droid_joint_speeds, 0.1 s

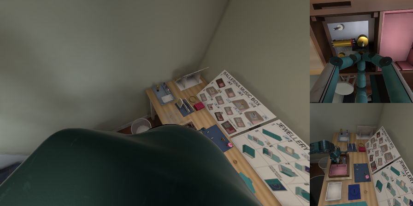R joints 39 -15 120 33 -83 126, 310 -109 831, 0 0 -100, -95 -31 0, 4, tips 0 -10 153, 10 6 153, -9 5 153. Torso joints 730. Base. Camera 88 29 1607, 43 22 -88, 45 -89 0

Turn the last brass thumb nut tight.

[0.06, 0.06, -0.15, 0.15, -0.23, -0.49, 0.97, 0.000, 0.000, 0.000, 0.000, 0.000, 0.000, 0.000, 0.000, 0.000, 0.001, 0.000, 0.000, 0.00]
